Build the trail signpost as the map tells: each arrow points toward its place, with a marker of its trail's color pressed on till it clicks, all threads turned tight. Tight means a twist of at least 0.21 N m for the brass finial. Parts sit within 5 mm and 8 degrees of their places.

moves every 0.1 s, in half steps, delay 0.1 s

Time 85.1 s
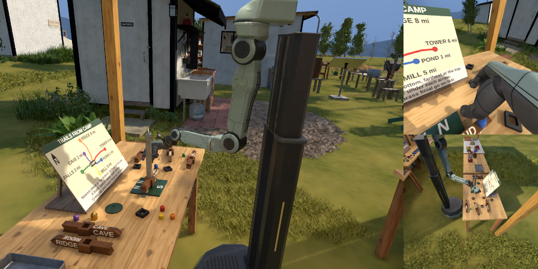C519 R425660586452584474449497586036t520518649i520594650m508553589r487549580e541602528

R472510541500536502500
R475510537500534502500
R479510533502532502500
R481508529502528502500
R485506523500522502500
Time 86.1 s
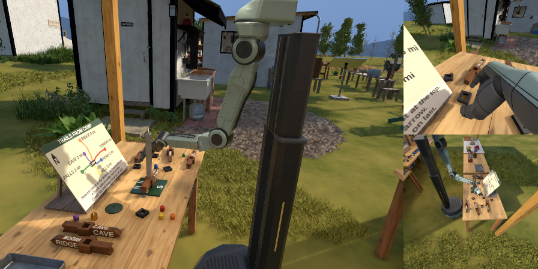C519 R414664603442582500495497600036t520518649i520594650m508553589r487549580e527600535

hold
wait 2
R492514510
R481530519500502500500
R475540525
R473546527500504500500t500502500i500498500
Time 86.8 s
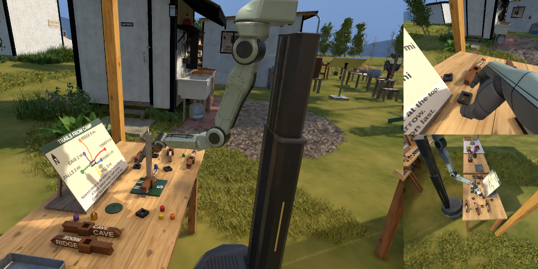C519 R412667605442582501496497600036t520518649i520594650m508553589r487549580e523599537

R479546523t500505500i500495500
R489542514i500494500
R498532504t500504500i500494500
R500520500t500504500i500494500
R500510498i500494500
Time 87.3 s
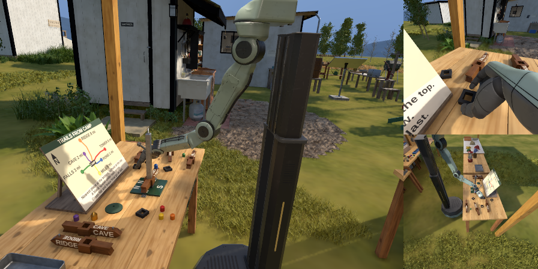C519 R408679610442582502498497600029t520523649i520589650m508553589r487549580e511594543

Rt499504500i500493500
R500504500t499500500i500497499
Rt499504499i501494498m500500499r500500499
Rt499508499i501491498m500500496r500500496
Rt499510498i501490498
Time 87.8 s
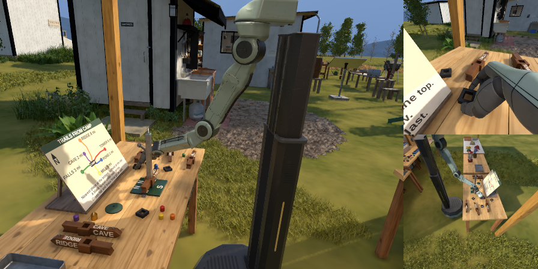C519 R408680610442582501498497600025t521524649i520584650m508553589r487549579e510593544

Rm500500496r500500496
Rt499511498i501490498m500500496r500500497
R500502500m500500496r500500497
R500488500m500500496r500500497
R502470498m500500496r500501497
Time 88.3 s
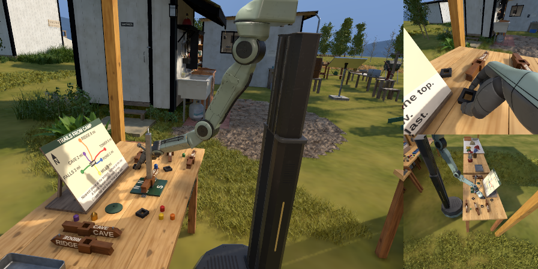C519 R408680610442582501498497600024t521524648i520583650m508553583r487549574e510593544

R508448492t500509499i501492499r500501497
R517434485t501506499i501495499m500500497r500501497
R523430477t501507499i501494499m500501498r500501498
R527434473t501508499i501492498m500501498r500502498
R529434469500502500500t501510499i501490498
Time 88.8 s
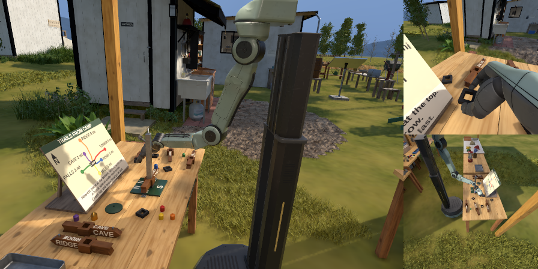C519 R411665607443582502498497600025t520525648i520583650m508553578r487550569e521598538

R537432463i501489498m500500499
R544428456t501511498i501490498
R546426454
R546424454500502500500
R544424454
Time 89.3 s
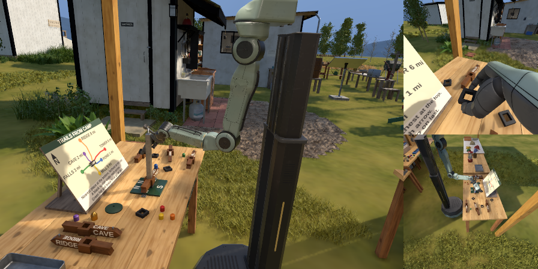C519 R422646596443582503499496600024t520525648i520583650m508554576r487552568e537602529

R542424455
R542424455500502500500
R544422456
R542420455
R542420455498502500500
